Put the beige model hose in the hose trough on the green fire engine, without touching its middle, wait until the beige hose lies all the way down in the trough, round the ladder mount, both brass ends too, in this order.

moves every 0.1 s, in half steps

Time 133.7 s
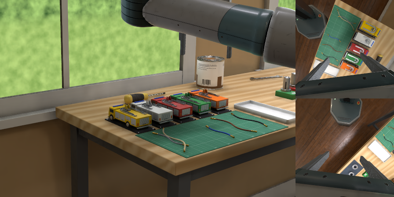C515 R673557616500600500405500530128e739502562 L543565617500600500405500530128e497521550

R502498496 L500498497500500500460
L500498497500500500460
L499498496500500500460
L495500491502498499460
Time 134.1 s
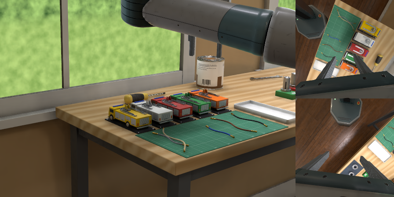C515 R673557616500600500405500530128e739502562 L543565617500600500405500530070e497521549

L489504486503498500460
R500498497 L477510477504496499468
L464518470506494498500
L451530460509492498500
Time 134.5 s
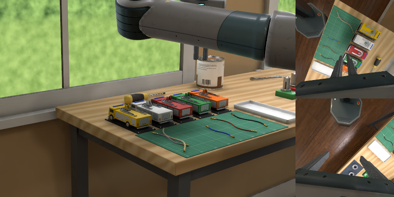C515 R673557616500600500405500530128e739502562 L538568613501600503404500527016e494528546

Re495504504 L440540453510490497500e472600438
L434552445512490499500
L428564440512488499500e475602406
L428576440513488497500e477588389
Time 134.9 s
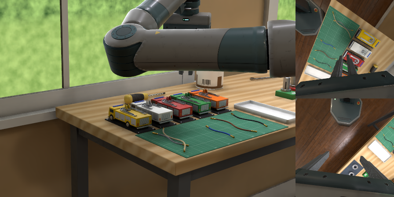C515 R673557616500600500405500530128e739502563 L527578604503599510402500521016e489547533

L434578447513488497500e482562385
L443580453512488499500e486538387
L452580461510490500500e489516395
L463576468508492501500e495510415
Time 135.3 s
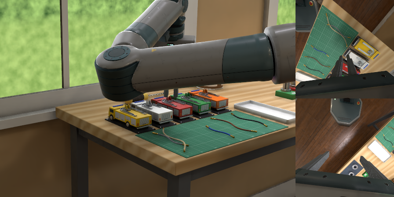C515 R673557616500600500405500530128e739503563 L517593596503598518401500515016e486556512

L473568475506494501500
L482554483506496501500
L489540489504496499500
L494524492
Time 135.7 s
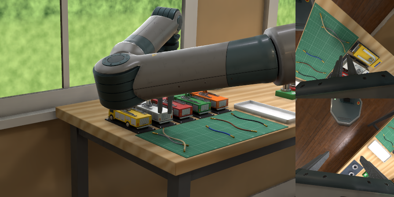C515 R673557616500600500405500530128e739503563 L514602594502598520401500512016e486558502

L498512494
L499504496
hold
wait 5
L503496498
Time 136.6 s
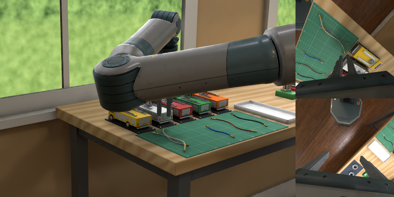C515 R673557616500600500405500530128e739503563 L513604593503598521401500511016e487559501

L505494496
hold
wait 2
L500498497
L499500498
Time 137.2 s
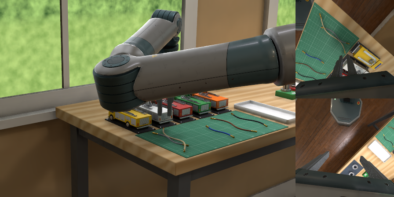C515 R673557616500600500405500530128e739503563 L513603593503598521401500512016e487559501

L499504498
L500508500
L501514502501498502500
L500520503e502506506
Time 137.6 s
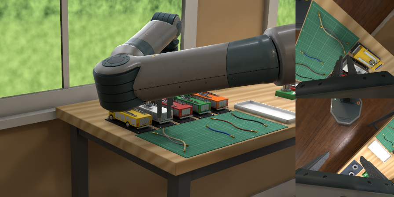C515 R673557616500600500405500530128e739503563 L513606594502598521401500511016e487559500

L500526503
L501530504500498500500
L501530504
L501528504
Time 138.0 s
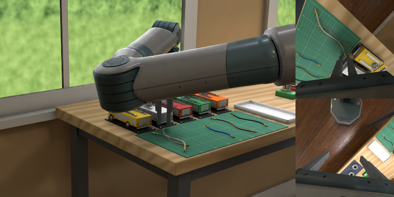C515 R673557616500600500405500530128e739503563 L513611595502598521401500510016e487560501

L500520503
L501514502
hold
L502502499
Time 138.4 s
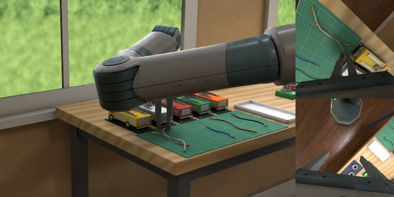C515 R673557616500600500405500530128e739503563 L513614595502598521400500510016e487559501

hold
hold
hold
L502500499
L502500499500500500484
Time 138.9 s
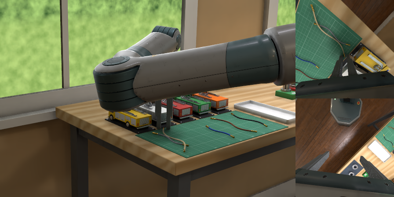C515 R673557616500600500405500530128e739503563 L513614595502598521400500510016e487559501

hold
hold
hold
hold
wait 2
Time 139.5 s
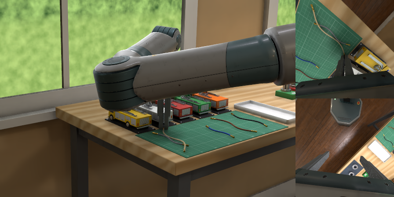C515 R673557616500600500405500530128e739503563 L513614595502598521400500510004e487559501

Le496478501
Le494464502
Le492452499
Le493454501
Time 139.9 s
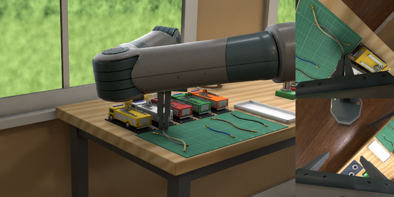C515 R673557616500600500405500530128e739503563 L513614595502598521400500510004e486554500

Le494456502
Le495458504
Le495456504
Le496454508
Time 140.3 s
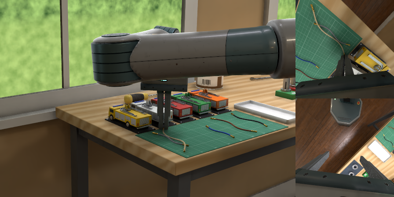C515 R673557616500600500405500530128e739502563 L513614595502598521400500510004e485547500

Le496456505
Le499456506
Le499456506
Le501452507
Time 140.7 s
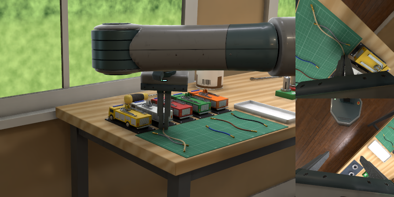C515 R673557616500600500405500530128e739503563 L513614595502598521401500510004e485541501

Le500438510
Le501426514
Le502422516
Le503444518
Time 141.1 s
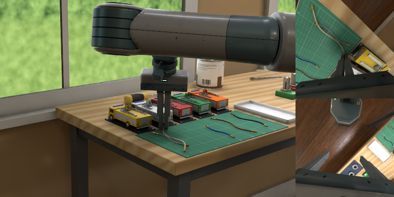C515 R673557616500600500405500530128e739503563 L513615595502598521400500510004e485532502

Le504458515
Le503464510
Le504462512
Le505460514
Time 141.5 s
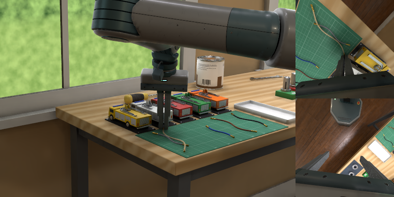C515 R673557616500600500405500530128e739503563 L513615595502598521400500510004e485524504

Le505462514
Le507460515
Le507462515
L500498497
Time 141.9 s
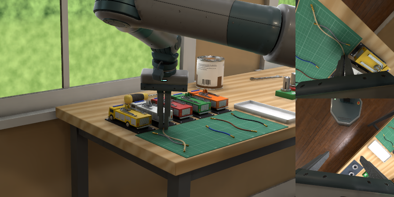C515 R673557616500600500405500530128e739503563 L513615595502598521400500510004e487517506

hold
L500494497
L500490497
L502484496
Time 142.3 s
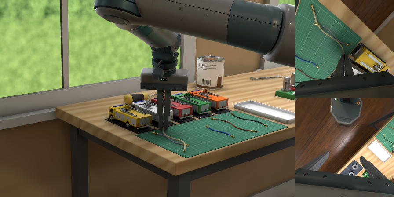C515 R673557616500600500405500530128e739503563 L513614595502598521400500510004e487516506

L501478494
L502470493501498502500
L501460492500494500500
L503448490500486500500
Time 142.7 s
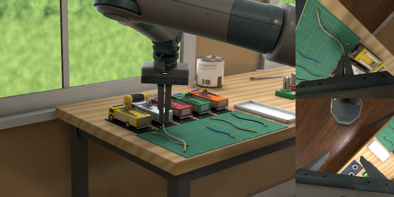C515 R673557616500600500405500530128e739503563 L513608594501598521400499507004e487514504

L504438489502480499500
L505428484500472500500
L507420477500468500500
L510418464500468500500
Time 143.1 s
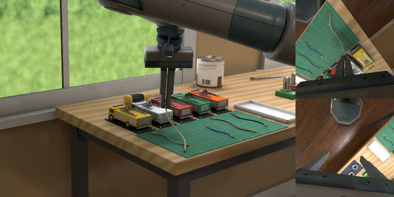C515 R673557616500600500405500530128e739503563 L514596592497598521400499490004e488510500

L514418449500468500500
L515422438500470500500
L519428432499472498500
L519438432499476498500
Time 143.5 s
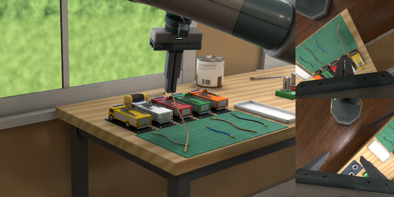C515 R673557616500600500405500530128e739503563 L516582581494598521404499472004e491503490

L519446432499480498500
L518452435500482500500
L517456437500482500500e520480444
L514458449500482500500
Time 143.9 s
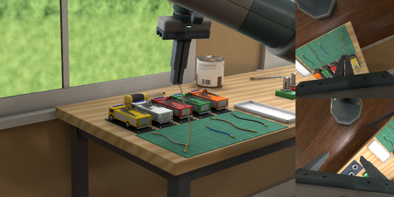C515 R673557616500600500405500530128e739503563 L519575571491598520407499463004e495498479

L509460465499484498500
L501458489499486498500
L495454514499486498500
L493456533500486500500
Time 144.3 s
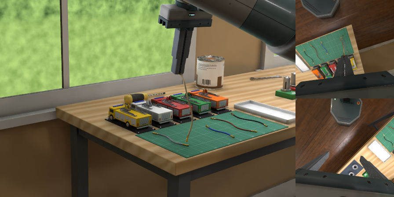C515 R673557616500600500405500530128e739503563 L520568568490598519411500454004e498494476

L494464545500486500500
L499472554500486500500
L502478562500486500500
L508480575503488500500
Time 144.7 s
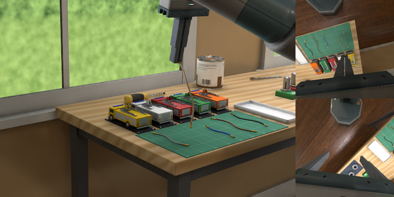C515 R673557616500600500405500530128e739503563 L519562579489598517416500445004e497491487

L514482583503488500500
L520482594503488500500
L526484602503488500500
L528488608501490502500
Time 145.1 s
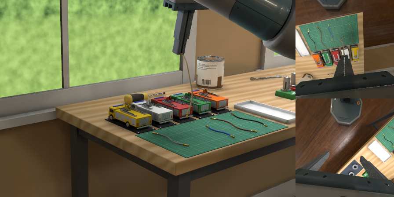C515 R673557616500600500405500530128e739502563 L522559597487598516421500439004e496490505

L529490609
L527494606502496499500
L524496603
L521498595
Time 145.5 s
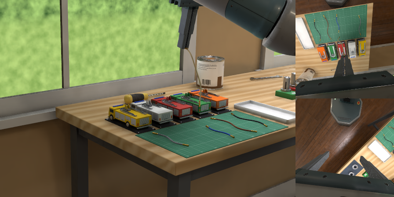C515 R673557616500600500405500530128e739502563 L526559616487598515422499437004e498492527

L520498591
L518498582
L516498573
L513498563
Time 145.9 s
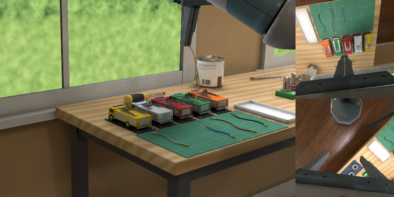C515 R673557616500600500405500530128e739502563 L529559631487598515423499437004e504489541

L510498553
L508498539
L508498529
L506498518
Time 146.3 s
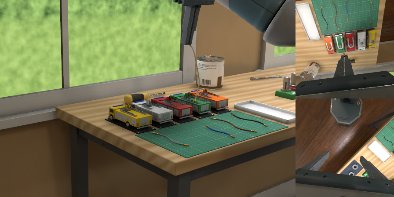C515 R673557616500600500405500530128e739502563 L531559638487598516422500437004e509487547

L504498512
L502496506
hold
L502496499
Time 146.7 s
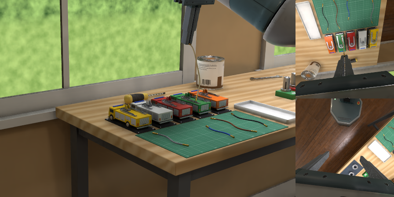C515 R673557616500600500405500530128e739502563 L531559640487598516422500437004e510487549

hold
hold
hold
hold
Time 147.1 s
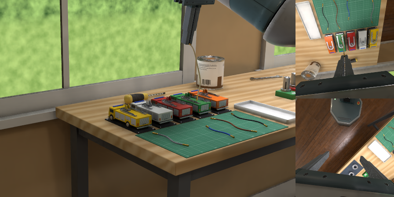C515 R673557616500600500405500530128e739502563 L531559640487598516422500437004e510487549

hold
hold
hold
hold
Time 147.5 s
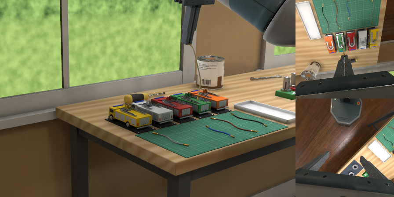C515 R673557616500600500405500530128e739502563 L531559640487598516422500437004e510487549

hold
hold
hold
hold
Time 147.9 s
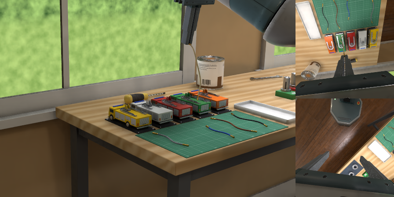C515 R673557616500600500405500530128e739502563 L531559640487598516422500437004e510487549

hold
hold
hold
hold
